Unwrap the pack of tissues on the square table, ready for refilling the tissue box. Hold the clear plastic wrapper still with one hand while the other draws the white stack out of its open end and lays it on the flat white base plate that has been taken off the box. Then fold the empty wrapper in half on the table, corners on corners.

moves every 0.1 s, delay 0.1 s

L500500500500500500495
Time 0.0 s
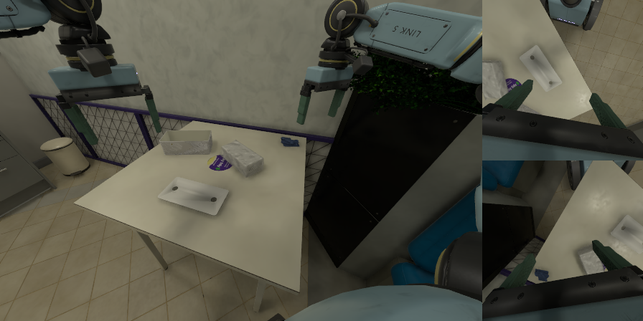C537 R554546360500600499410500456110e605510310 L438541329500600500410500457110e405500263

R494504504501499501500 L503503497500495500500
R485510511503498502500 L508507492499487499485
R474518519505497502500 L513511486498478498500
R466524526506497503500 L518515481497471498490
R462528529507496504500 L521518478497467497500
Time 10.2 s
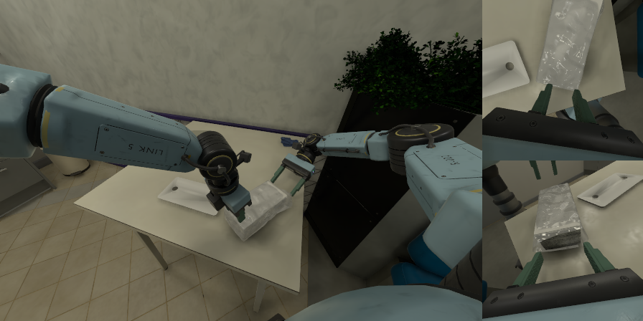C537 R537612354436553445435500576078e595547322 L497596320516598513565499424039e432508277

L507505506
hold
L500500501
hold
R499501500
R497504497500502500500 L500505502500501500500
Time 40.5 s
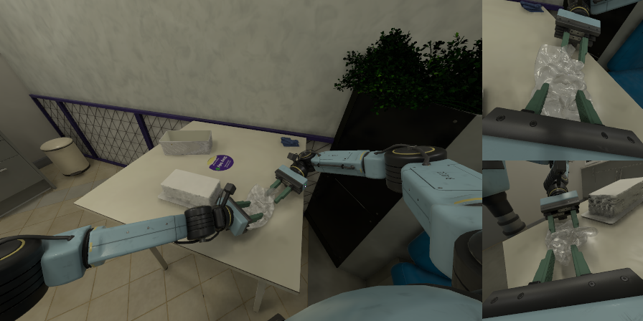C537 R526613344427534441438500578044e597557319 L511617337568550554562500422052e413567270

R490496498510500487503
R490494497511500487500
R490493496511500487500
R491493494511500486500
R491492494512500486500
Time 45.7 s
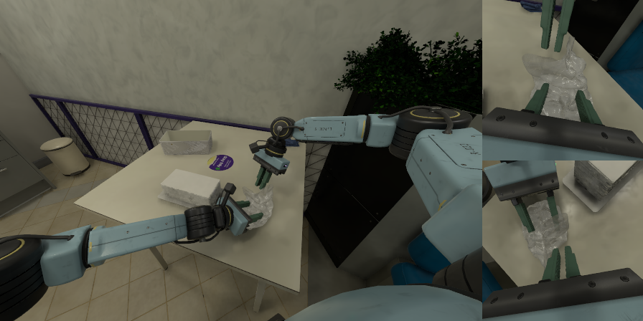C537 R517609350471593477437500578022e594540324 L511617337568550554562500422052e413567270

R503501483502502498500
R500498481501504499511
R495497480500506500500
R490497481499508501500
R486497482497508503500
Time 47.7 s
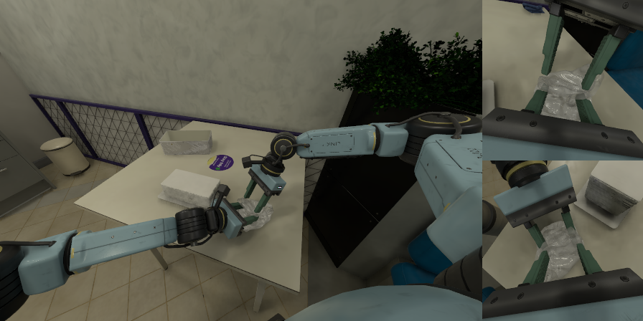C537 R508608333462590479452500588054e598541321 L504614332568550554562500422052e402568264

R491513492502504498500 L471488476
R490516491502505497500 L472485475
R492516493501505497500e490502506 L475482476
R493517495501505498500e489501506 L485487485
R494516496501504498500e491503505
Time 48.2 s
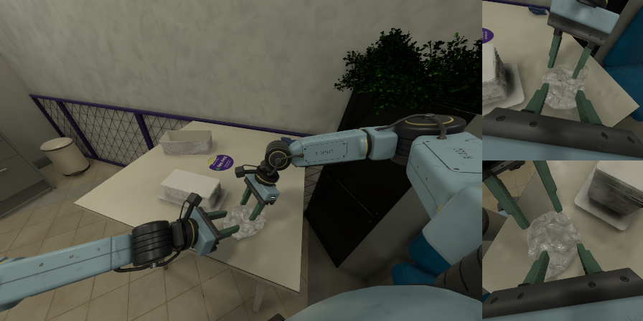C537 R504615330464592484459500591054e593542324 L489607319568550554562500422052e388564253

R497510497
hold
hold
hold
L503505504500500500497
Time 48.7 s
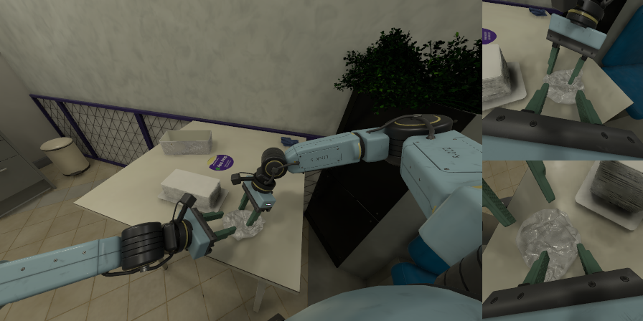C537 R503618329465593485461500592054e591543325 L489606319568550554562500422052e388564253

L505511506
L505515505500500500497
R500499500 L503517503500500500497
R501493501 L502518502500500500497
R502485501 L501517501500500500497
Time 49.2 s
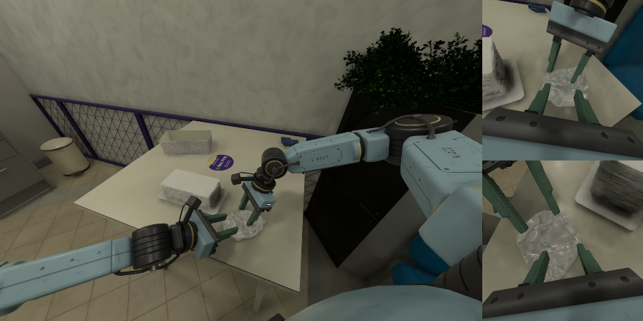C537 R503618329465593485461500592054e592542325 L491613321568550554562500422044e391569254

R504477501 L500510500500500500497
R507472501500499500496 L500504500500499500497
R513473500500495500500 L500501500500500500497
R520478498499490500493 L500500500500500500497
R525483497499487501500 L500500500500500500497
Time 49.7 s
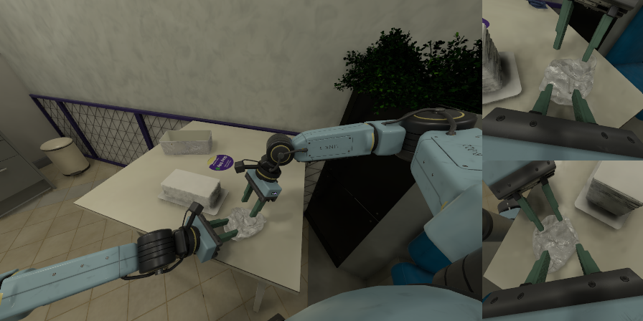C537 R508606329466593484457500590045e598538321 L491617321568550554562500422037e392571253

R528486496499485502497 L500500500500500500497
R525489496499487502500 L500500500500500500497
R519492497499490501500 L500500500500500500497
R510496498500494500500 L500500500500500500497
hold
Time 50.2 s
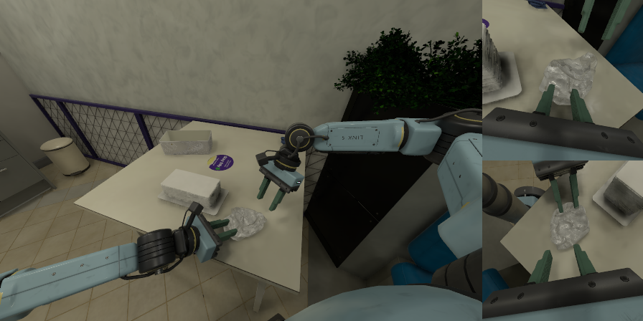C537 R520599327468591475438500579042e606537315 L491617321568550554562499422029e392571253

hold
hold
R498505498495500505503
R496509495490500511507
R496511494488500514500
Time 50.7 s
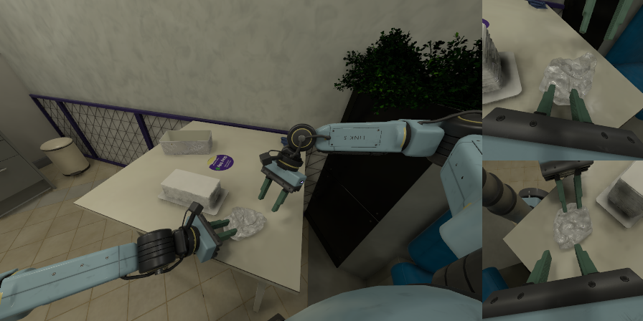C537 R519601326461587469437500578049e607539314 L491617321568550554562500422029e392571253

R496511494489500514503
R495512495491500512500
R494515495493500509500
R493519493496500505500e495506504
R492521492e494505505
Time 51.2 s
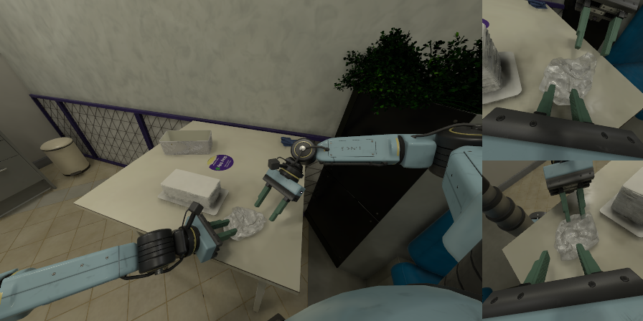C537 R516609323446572457437500578052e607543314 L491617321568550554562500422029e392571253

R495514496e495503504
R499506499500500500500
hold
R500500500500500500494
hold
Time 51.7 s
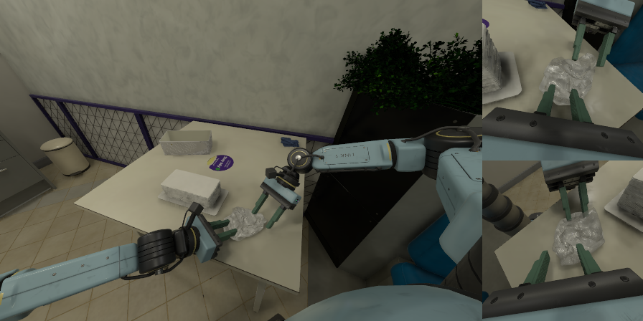C537 R515613322446572457437500578046e606545315 L491617321568550554562500422029e392571253

R500499500500500500494
hold
R500500500500500500494
hold
R500500500500500500494
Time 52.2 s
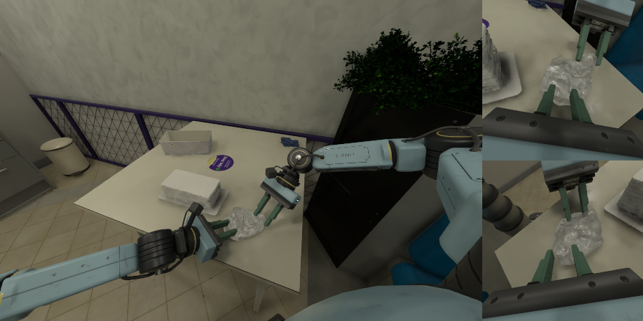C537 R515613322446572457437500578034e606545315 L491617321568550554562500422029e392571253

hold
R500500500500500500494
hold
R500500500500500500494
hold
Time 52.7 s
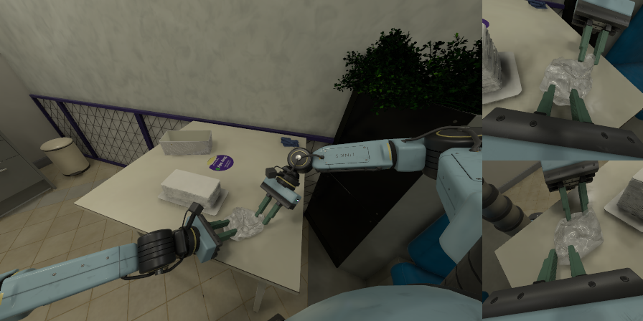C537 R515613322446572457437500578016e606544315 L491617321568550554562500422029e392571253

R500500499500500500494
hold
R500500500500500500497
hold
R500500500500500500497
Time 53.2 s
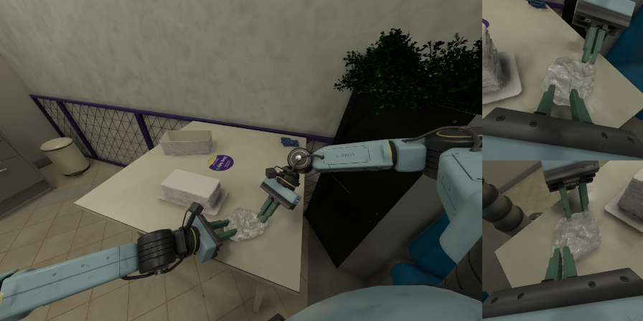C537 R515613322446572457437500578005e606544315 L491617321568550554562500422029e392571253

hold
hold
hold
R498498496503500497500
R496496490506500493504
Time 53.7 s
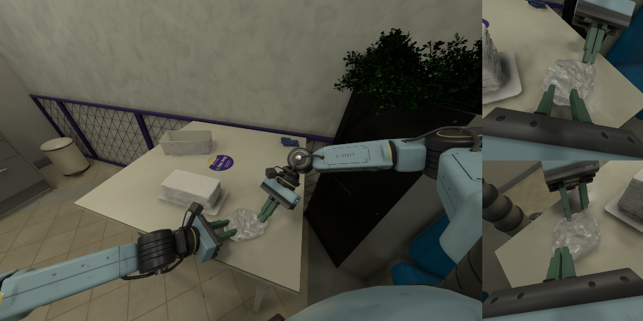C537 R515612321447574458437500578002e606544314 L491617321568550554562500422029e392571253

R494495484509500488500
R492495480511500486500
R489497480512499485500
R485500482512498485500
R483504485512497486500
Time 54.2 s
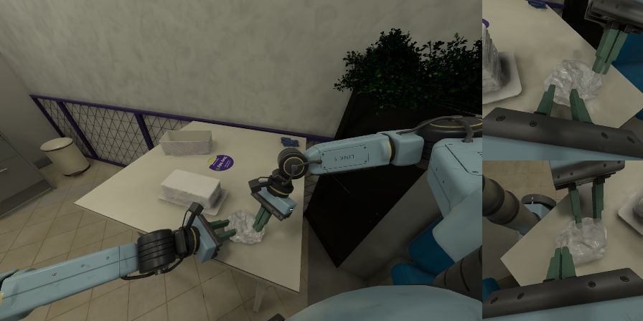C537 R509611312468591473436500577002e598540321 L491617321568550554562500422029e392571253

R484507487511496487500e458492525
R485511490510496489500e457495522
R486513494508497492500
R488512496506497494500
R491509498504498496500
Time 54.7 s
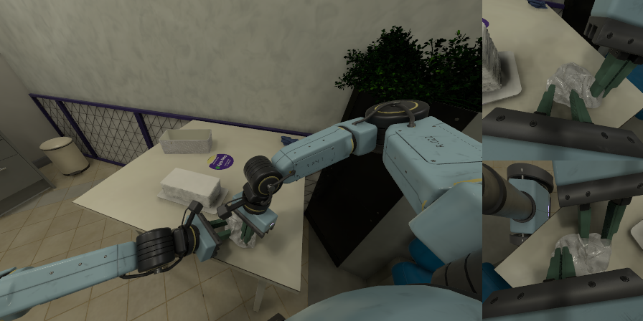C537 R502614307487598488431500572002e578537331 L491615321568550554562500422029e392570253

R495506499502499498500
R499503500
hold
hold
hold
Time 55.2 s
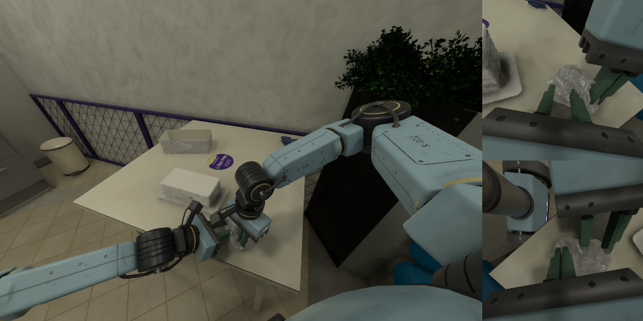C537 R500616307489599489430500571002e575538332 L491615321568550554562500422029e392570253

R500500500500500500518
hold
hold
hold
R500497500
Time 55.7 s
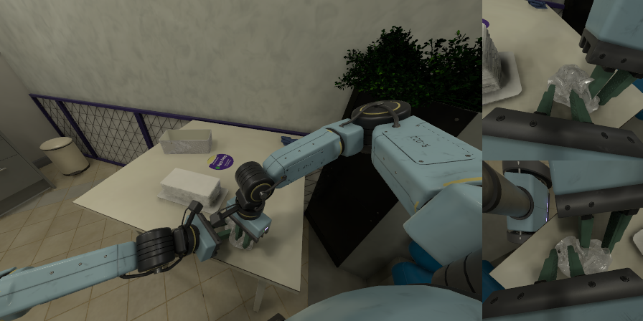C537 R500616307489599489430500571020e575538332 L491615321568550554562500422029e392570253

R501490501
R502482501
R502475502
R504472506499500501509
R507472512496502503500
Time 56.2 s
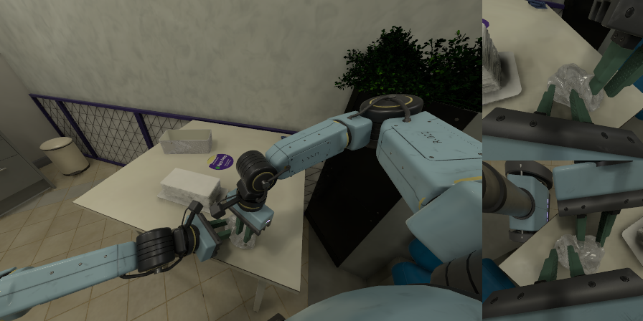C537 R502606308488599489430500572025e579533331 L491615321568550554562500422029e392570253

R511475520494504506517
R513480528492505509500
R513485529492505509508
R511489524493505508500
R507493516495503505500
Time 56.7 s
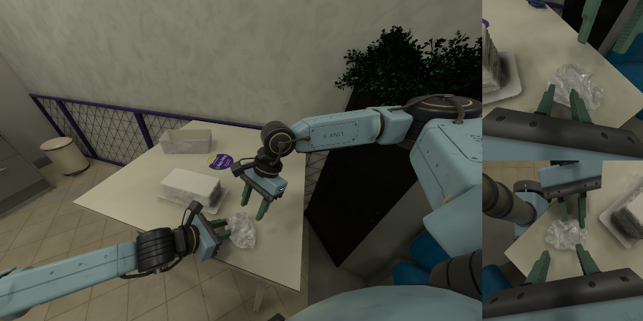C537 R508596321473594478437500577050e595533323 L491615321568550554562500422029e392570253

R503497508
R500499502500500501500
hold
hold
hold
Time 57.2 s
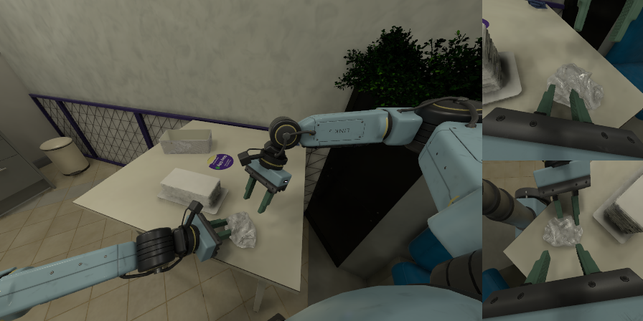C537 R508595323470593477437499578050e597534322 L491615321568550554562500422029e392570253

R496508498501500498494
R492516495502500496500e485499509
R490523494503500495494
R490527495504501495500
R492527497
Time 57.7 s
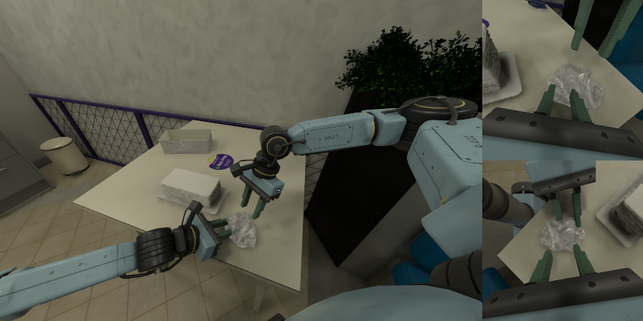C537 R505604321477595481438501578040e590535326 L491615321568550554562500422029e392570253

R496524500501500499503
R498523502
R498522502
R498518502
R499514501
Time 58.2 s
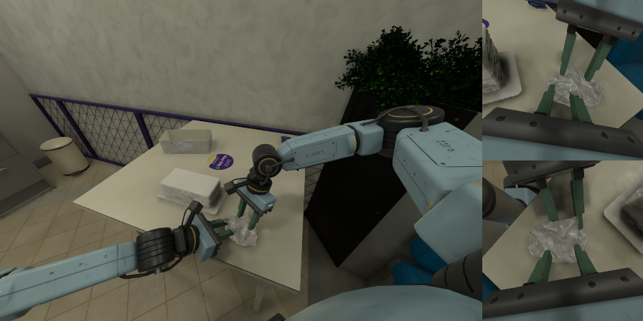C537 R503616321478596481438501578043e586540328 L491615321568550554562500422029e392570253

R500508500 L497498498
R500503500500500500503 L493495495e494502492
L485492489
L478490482500500500505
R500500500 L473486480499500501500
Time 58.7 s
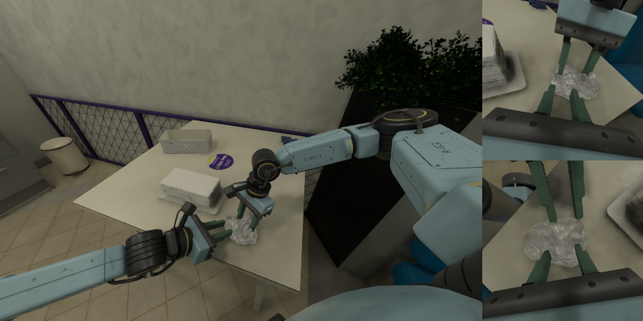C537 R503618321477596481437500578046e586541328 L485612316568550554562500422034e386569247

L473482479498500503514
L474476482495500507500
L476471484492500510514
L476468486490500512500e488440503
L476468485490501512508e490439499
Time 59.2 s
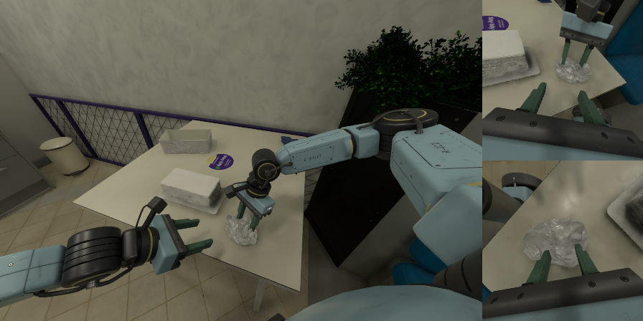C537 R503618321477596481438500578046e586541328 L471598307560564548563500422062e375548243

Re500500500 L480473488492501510500e495451497
L486480492494500508500e499466498
Re501498500 L492489496
L497496498498500502500
hold
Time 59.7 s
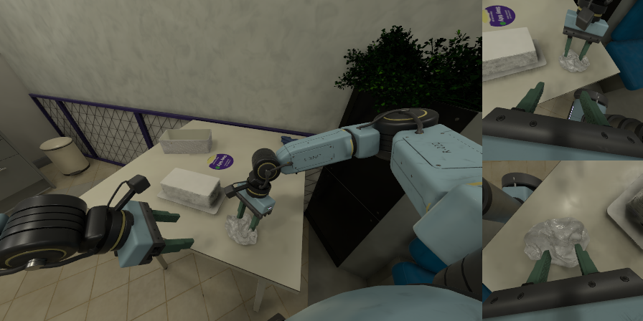C537 R503618321477596482438500578046e586541328 L465590303552574542562500422069e374532241

hold
hold
L500500501
R500499500
R502490501
R503479503
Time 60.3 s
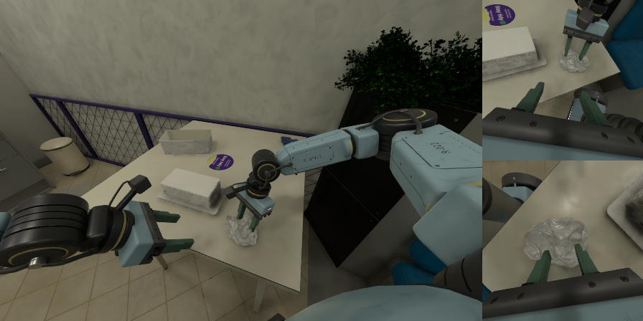C537 R503618321478596481438501578046e586540328 L465590303552575542562500422069e374532242

R503473502
R502472500500500500516
R498472496e501485499
R494473492
R494482493
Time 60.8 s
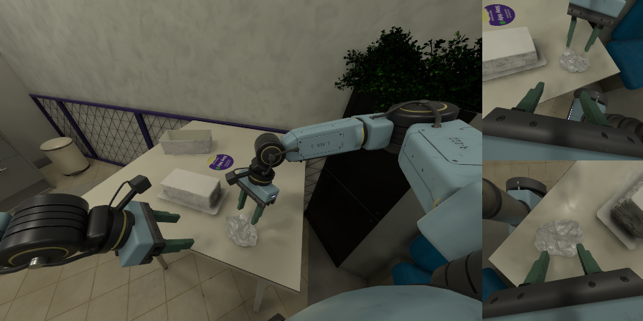C537 R503603321477596482438500578062e588534327 L465590303552575542562500422069e374532242

hold
hold
hold
hold
hold
L508505503502500497497
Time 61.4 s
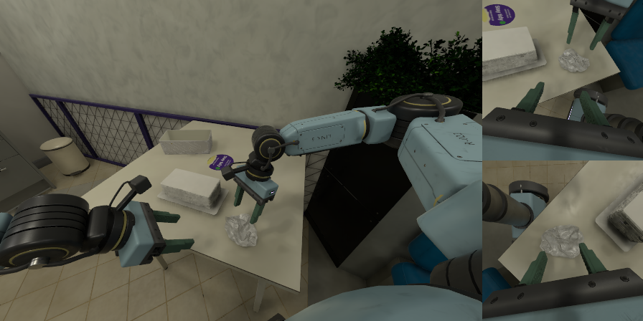C537 R502600320477596482438500578062e588533327 L465590303552575542562500422069e374532242

L517511507504500495500
R500500500 L526517511505500493500
R500501500500499500500 L532519514507500491497
R500505500499494502500 L535521515508500490500
R500509500497489503500 L534522515508500490497
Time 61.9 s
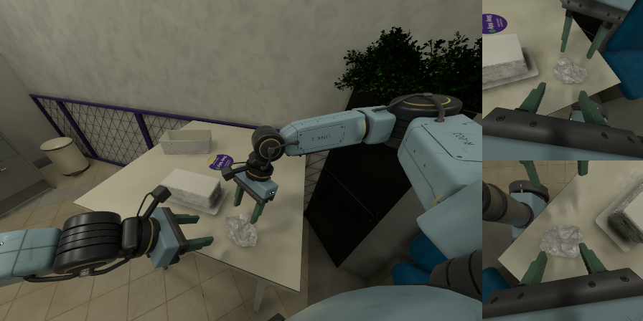C537 R502601320477595480435500576062e588534327 L479599309561562548562500422063e380551248

R501511501496487504500 L533523515508500490500e520550507
R501512501496486504497 L529523513507499491497
R501512501496486503500 L519523509504499495500
R500512500496487503500 L510524506502500498497
R499515499497492502500 L504520504e509520495
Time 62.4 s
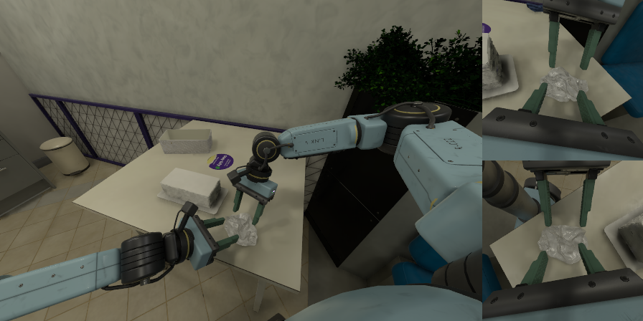C537 R503607320477592468418500558059e587538328 L491611315568550554562500422054e389571250

R499517499499499501500 L503516502500500500497e507517494
R498514499500507500500 L501508501
R497510497500513500500 L500502500500500500497
R496507497500516500500
R495505497500517500500 L500500500500500500497
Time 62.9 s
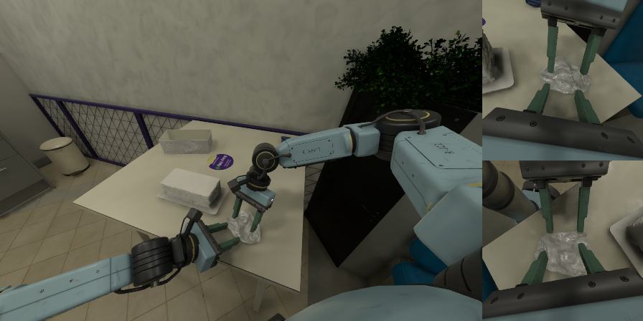C537 R501614319473591470427500568059e587541327 L492615315568550554562500422048e391575248

R495506496500517500500e502498499
R495507496500517500500e503499499 L500500500500500500497
R495507496500517501500
R496507496500516501500 L499500500500500500497
R497505498500510500500 L497497498
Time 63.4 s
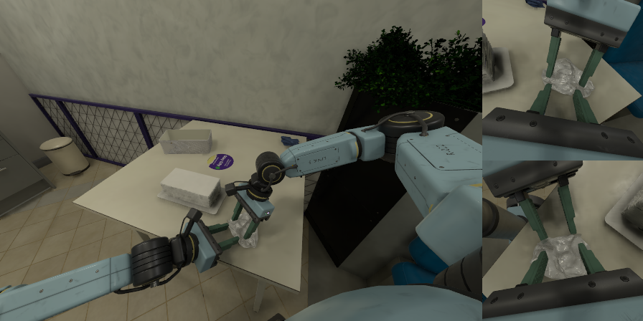C537 R499617317464591480451500587059e589542327 L492615315568550554562500422039e390575249

L493494495500500500497
L485489488
L477485482500500501497
L473480482498500503500e476473486
R500499500 L473476486496500505513e478461494
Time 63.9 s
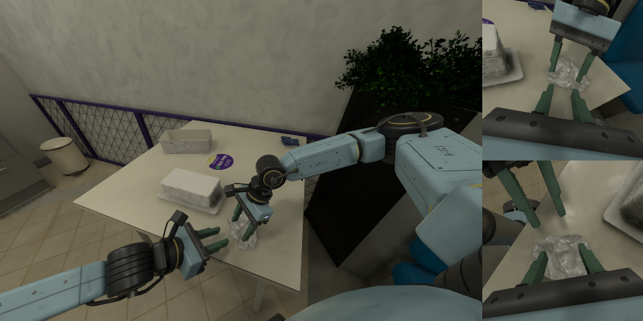C537 R498617317464591481454500589059e589542327 L482608309567552553562500422033e382568242

R502493501 L475473490494500508500
R503485502 L475471492492500510528
R504477503 L475469493491500511500
R506471504500500500510 L475469494491500511520
R510466507 L479474494493501509500e495455498
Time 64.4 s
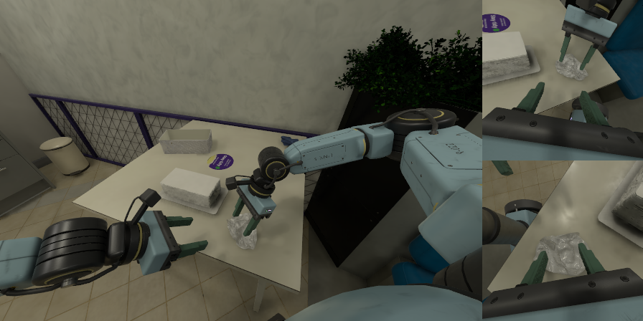C537 R500608318464591481454500589061e592539325 L469592304556569546563500422080e374542242

R513463510500500500521e509492495 L485481496495501506500e498468497
R516460514e517485488 L492489498497500504500
R519461515500500500507e519482487
R517466513e514486489
R513476509e510494492
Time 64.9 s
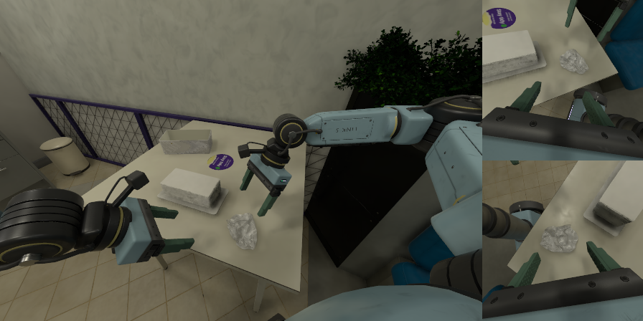C537 R509588325464591481454500589089e601531319 L465587303552574542562500422080e374533241

R506487505
R502496502
hold
L499500500
hold
hold
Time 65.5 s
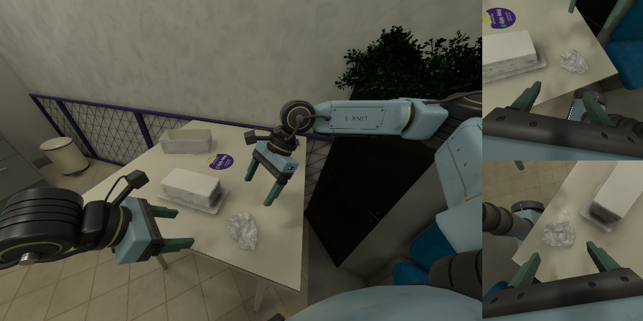C537 R510585326464591481454500589089e602530318 L465587303552574542562500422080e374533241

hold
hold
hold
hold
hold
